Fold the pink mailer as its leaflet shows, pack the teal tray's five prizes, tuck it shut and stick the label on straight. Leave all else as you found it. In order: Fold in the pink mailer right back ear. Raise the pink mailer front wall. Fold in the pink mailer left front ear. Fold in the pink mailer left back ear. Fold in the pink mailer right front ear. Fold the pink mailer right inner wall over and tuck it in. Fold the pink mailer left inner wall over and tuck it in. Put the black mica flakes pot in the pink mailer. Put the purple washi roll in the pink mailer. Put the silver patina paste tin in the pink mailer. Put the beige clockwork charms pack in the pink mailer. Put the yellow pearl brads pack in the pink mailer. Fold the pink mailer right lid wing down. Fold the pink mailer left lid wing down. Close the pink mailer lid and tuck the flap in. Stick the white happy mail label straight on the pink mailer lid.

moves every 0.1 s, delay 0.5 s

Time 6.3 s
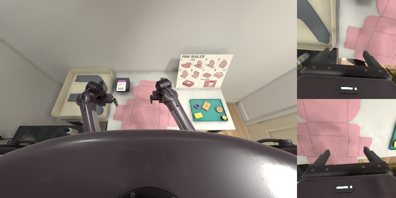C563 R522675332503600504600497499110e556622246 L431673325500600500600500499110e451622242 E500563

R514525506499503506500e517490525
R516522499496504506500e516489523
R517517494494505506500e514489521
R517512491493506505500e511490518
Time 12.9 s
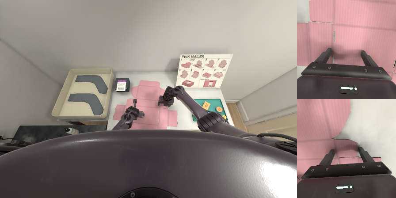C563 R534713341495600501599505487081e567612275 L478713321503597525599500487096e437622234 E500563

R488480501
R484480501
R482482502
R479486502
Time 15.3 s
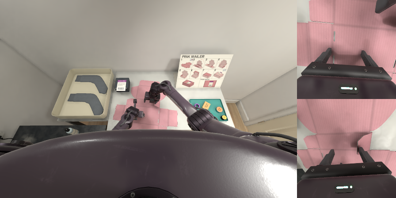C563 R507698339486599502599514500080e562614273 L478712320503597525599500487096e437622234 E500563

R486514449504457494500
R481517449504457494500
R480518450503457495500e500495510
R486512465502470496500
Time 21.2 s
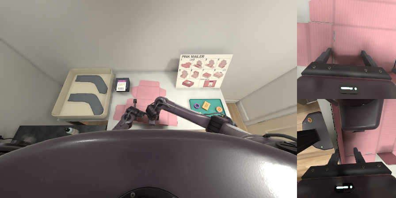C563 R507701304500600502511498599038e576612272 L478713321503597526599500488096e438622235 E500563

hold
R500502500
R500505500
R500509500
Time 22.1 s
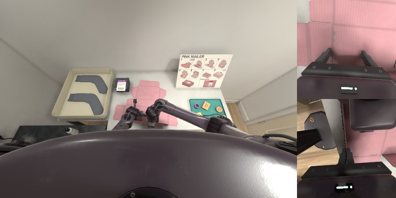C563 R507703301500600500511500599003e575613271 L478713321503597526599500488096e437622235 E500563

L491453496
L485454489499500499470
L477466483496500494500
L470480480493501491500
L477492484e520496479
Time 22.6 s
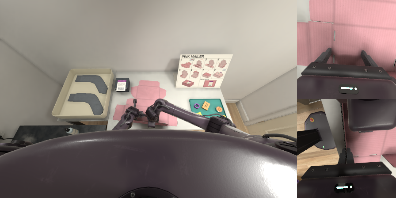C563 R507703300500600499511501599003e574613270 L477709319502597524599501488096e435622232 E500563

L491498493498500499500e495499497
L497500500e484500506
L497500500499500499462e486500507
L487499493496500495500e510501499
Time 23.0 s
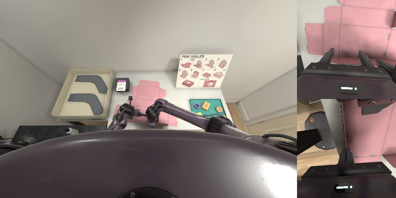C563 R507703300500600500511500599003e575613270 L472693315506597522599497487072e434620222 E500563

L474499484493501491500e540502497
L473500479493501490500e546502504
L485500486495501494500e521502508
Le496501507
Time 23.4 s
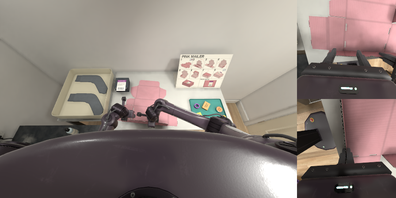C563 R507703300500600500511500599003e575613270 L466691311511598517599491487066e435619218 E500563

L495502498498500499460e492502506
L484505491496500495500e514503517
L478511486494501492500e525504526
L490524490495501493500e503502514
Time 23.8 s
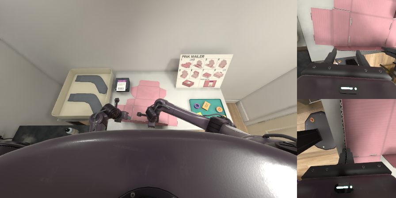C563 R507703301500600500511500599003e575613270 L456691305522597509597479487048e448620219 E500563

L499531500e482502501
L500521510
L501507520
L504500526
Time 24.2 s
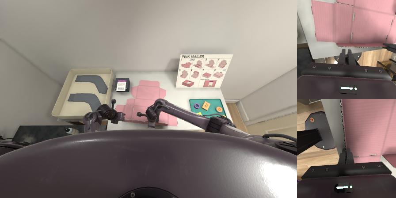C563 R507703301500600500511500599003e575613270 L452692303527596505596473488000e452621225 E500563

L507499526
L513499525
L519499523
L525500517
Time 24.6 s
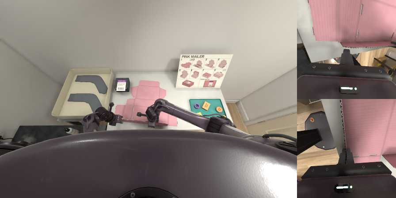C563 R507703301500600500511500599003e575613270 L451702304532595501594469488000e446622229 E500563

L529500511
L529499505
L527499499
L526500493
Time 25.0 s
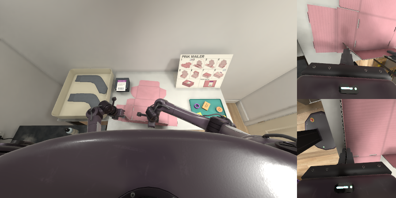C563 R507703300500600499511501599003e575613270 L455702315532595501594469488000e446623237 E500563

L524500487
L520500482
L516500480
L511500480
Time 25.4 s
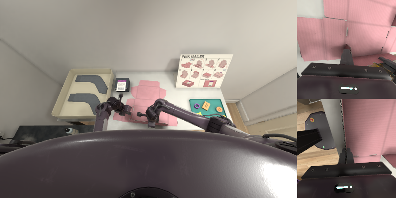C563 R507703300500600499511501599003e575613270 L467702319531595501594469488000e448623238 E500563

L505496484
L498480495500500500500
L491467508500500502526
L482475526499500506500
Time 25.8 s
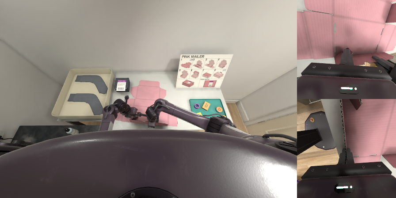C563 R507703300500600500511500599003e575613270 L477702313531595501594469488000e448622230 E500563

L476490541498500509540
L473498549498500511540
L474503549498500512540
R501507499501501500500 L478511547499500510540
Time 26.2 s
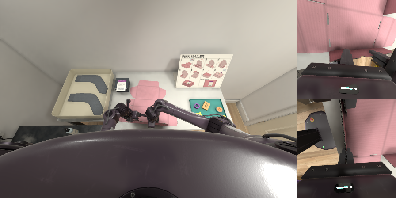C563 R507703300500600500511500599003e575613270 L478696309531595502594469488000e452621226 E500563

L483519546500500507540
L487527544501500505540
L489529539501500504527
L493518523
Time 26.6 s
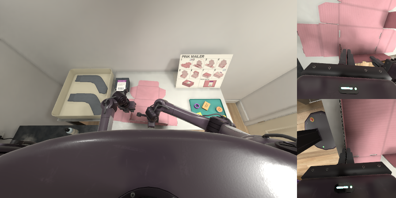C563 R507703300500600499511501599003e575613270 L468692327517598499598483489017e447622246 E500563

L498505507
hold
hold
hold
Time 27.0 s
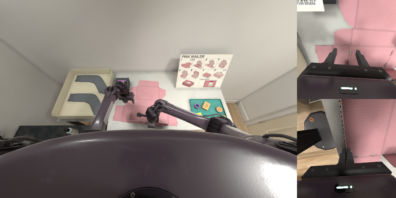C563 R507703300500600500511500599003e575613270 L462701346507600498599493489075e440616269 E500563

L500503500
L501515499
L501527497500499500500
L501522497
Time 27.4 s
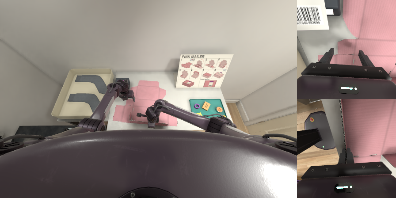C563 R507703300500600500511500599003e575613270 L460704350506600499599494489080e440615271 E500563

L502510498
L505503499
L508502498
L509501498500500499500
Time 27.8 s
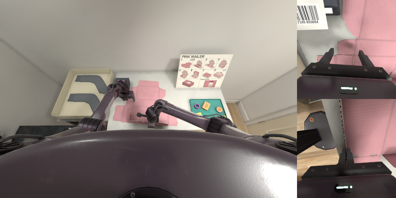C563 R507703300500600500511500599003e575613270 L460709350506600499599494489080e441614274 E500563

L508500498
L506495498
L506489498
L508484496
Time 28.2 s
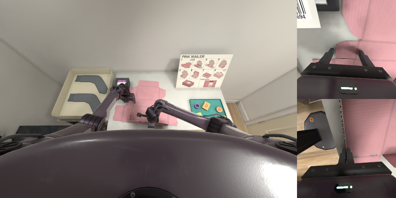C563 R507703300500600500511500599003e575613270 L461713350505600499599495490082e442613275 E500563

L510481496
L514482496
L517484496
L520486495
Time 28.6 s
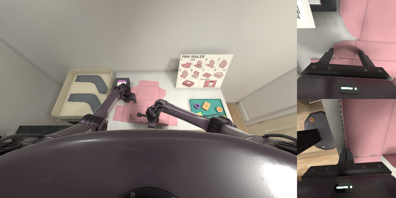C563 R507703300500600500511500599003e576613269 L463712349505600500599495490082e442614273 E500563

L523489495
L528493495
L532497494499500496500
L534505494499500494500
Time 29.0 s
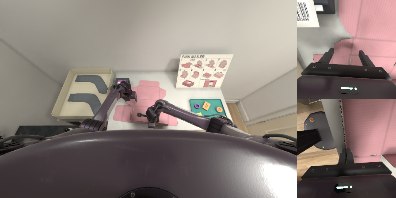C563 R507703300500600500511500599003e576613269 L466704349505600500599495490083e443616269 E500563

L533512494499500493500
L529521495498500492500
L522528495498501492500
L512531497499500493500
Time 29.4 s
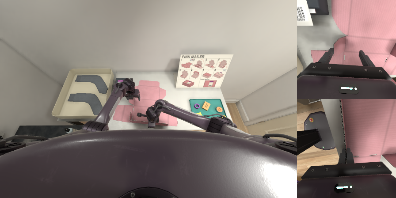C563 R507703301500600501511499599003e576613270 L474697349504600500599496490082e446617269 E500563

L512522500
L510518498501500497500
L507513497
L503486498500501499500e496501498
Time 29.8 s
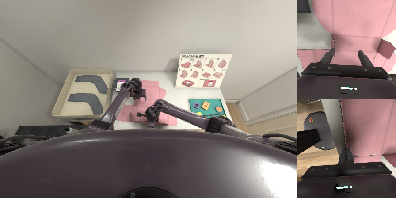C563 R506703301500600501511499599003e574613271 L487699348510600499599490490079e451615272 E500563

L500459500500502499500
L492457501501511501500
L486470500502522502503
L480484502504533503500
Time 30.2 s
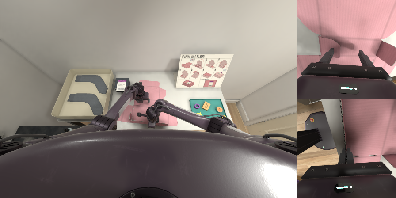C563 R507703300500600500511500599003e575613269 L492709346515599498598485491080e454613273 E500563

L476494504504541504504
L475499503504544504500
L475500502505544504500
L475500502505544504500
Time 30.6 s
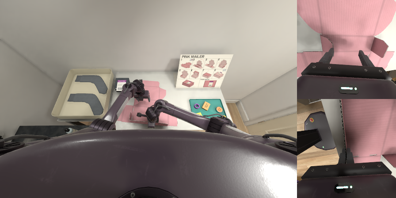C563 R507703300500600500511500599003e575613270 L491696346514599498597486478080e450616269 E500563

L475500503505545504504
L475500503505545504500
L477500502505541504500
L485500501503526503500
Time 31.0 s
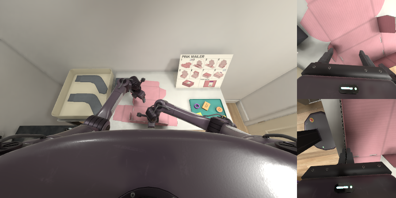C563 R507703300500600500511500599003e575613269 L481693347507600498567494426084e442613274 E500563

hold
hold
hold
L502524500500500500500
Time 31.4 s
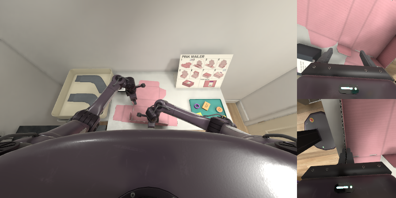C563 R507703300500600500511500599003e575613269 L472693349502600503513503401088e433610278 E500563

L502544500
L500533496500501500500
L499509491
L498494488
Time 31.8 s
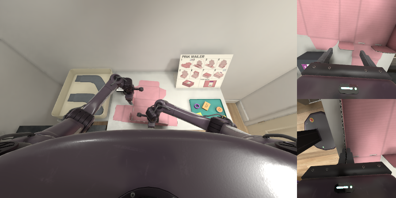C563 R507703300500600500511500599003e575613269 L468693349500600505490505401088e429609278 E500563

L498488487
L498486484
L498487480
L497490478
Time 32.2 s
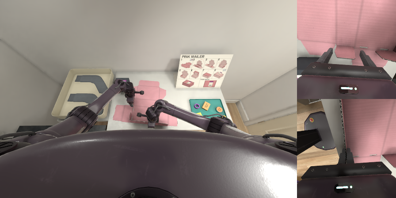C563 R507703300500600500511500599003e575613269 L468706348501600505489505401088e431609279 E500563

L498493475
L497497474
L497501474
L497505480
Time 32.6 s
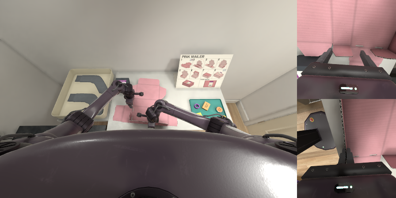C563 R507703299500600500510500600003e575613269 L468700343501600506489506401090e426611273 E500563

L498507488
hold
hold
L499506488495498500494
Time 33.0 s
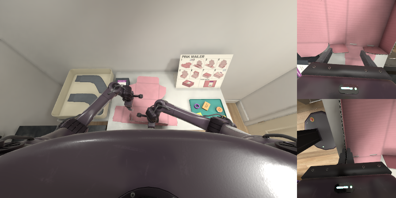C563 R507703300500600500510500600003e575613270 L467695335501600508489508401091e420613266 E500563

L498504482494497501488
L498504480494499501500
L498506481493500500478
L498508483493500500500
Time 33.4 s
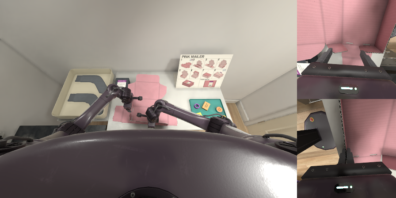C563 R507703300500600500510500599003e575613270 L467694333501600509489509401090e420613265 E500563

L499508485494500501488
L499509487494499501500
L499508489494499500491
L499509491494500500500
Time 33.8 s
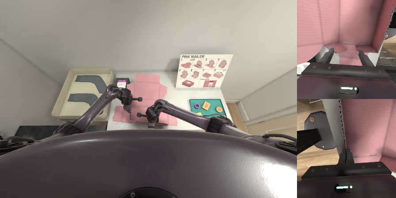C563 R507703300500600500510500599003e575613270 L466693328501600506491506401073e420615262 E500563

L500509492494500500500
L500510492494500501500
L500510493494500501500
hold
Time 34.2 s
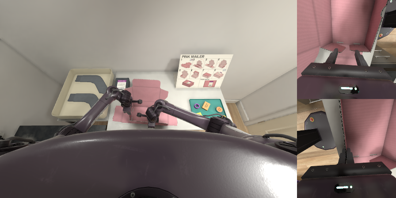C563 R507703300500600500510500599003e575613270 L466695323500600499492499400049e422615261 E500563

hold
hold
L500508498
R501507500500502500521
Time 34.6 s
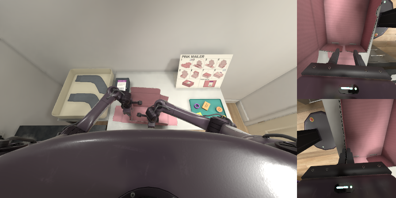C563 R507703301500600500510500599003e575613271 L466698320499600493491493401044e425616264 E500563

hold
hold
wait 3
R499496499 L500508498
R500477498500502500500
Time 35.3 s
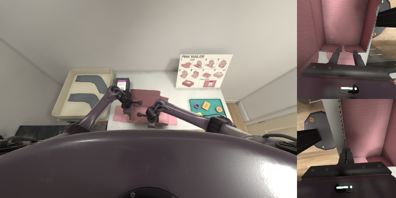C563 R507704301500600500510500599003e575613271 L466698320499600491491491401043e425616264 E500563

R503460498499505501496
R511467497498517503500
R520484495496530506490
R526495493495538507500 L500508498
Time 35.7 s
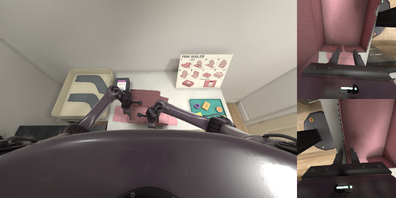C563 R507705300500600500512500599024e575613270 L466698320499600490491490401043e425616264 E500563

R528498492495541508496e533497469
R527498491495542508500
R527498492495542508500
R526499492495542509500
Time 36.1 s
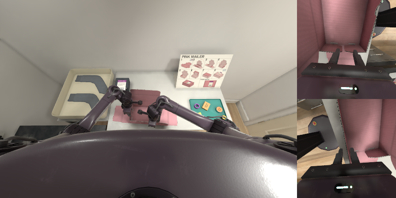C563 R510693299496600499530503595019e582614263 L466698320499600490491490401043e425616264 E500563

R525500492496541509491
R523503493496538507500
R519509495496532506500
R510523498498519504500
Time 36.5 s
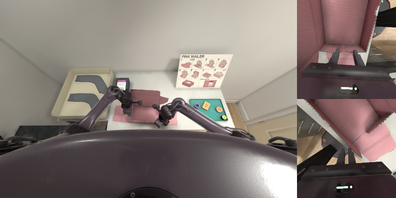C563 R522691295482598498579515559010e595611248 L465697320498600490491490401043e425616264 E500563

R502533503500507501500
R499523512
R500507520
R500500525
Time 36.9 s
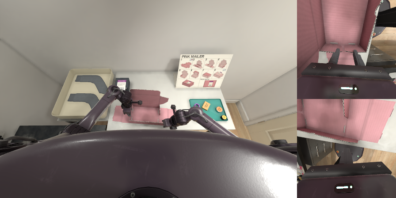C563 R531691292472596504596527510000e602607236 L465697320498600491491490401043e425616264 E500563

R497499527
R492499528500500500500
R485500526
R478500522
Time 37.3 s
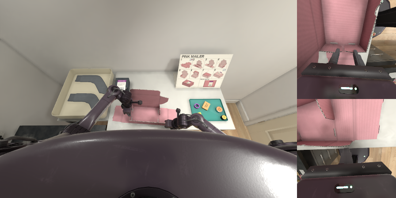C563 R535702295470595508595531492000e600609234 L465697320498600490491490401043e425616264 E500563

R473499517
R472499511
R473500504
R473500498
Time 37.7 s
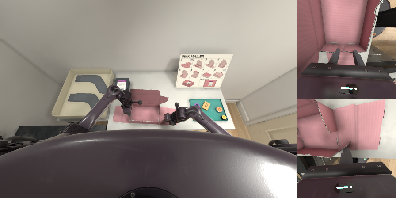C563 R533702305470595508595531493000e596612240 L465697320498600491491490401043e425616264 E500563

R473500493
R475499487e493502498
R479499483
R486500482
